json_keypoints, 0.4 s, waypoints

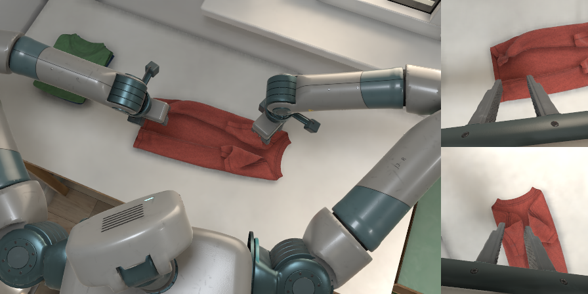R 450 -207 136, 8 -2 -100, -78 62 -8, 39. L 473 111 127, 24 -5 -97, -25 -97 -1, 49. Base. Camera 12 -102 1163, 35 2 -94, 8 -100 0
{"right": {"points": [439.9, -204.5, 255.7, 473.1, -225.1, 138.5, 427.1, -188.8, 133.8]}, "left": {"points": [444.1, 117.5, 243.6, 464.5, 77.7, 127.0, 481.6, 144.6, 127.6]}, "base": [0.0, 0.0, 0.000]}

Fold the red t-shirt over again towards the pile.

{"right": {"points": [464.1, -224.8, 245.9, 486.2, -250.0, 127.0, 454.8, -200.3, 125.1]}, "left": {"points": [411.0, -8.3, 238.6, 425.2, -43.0, 119.8, 441.0, 21.7, 121.5]}}
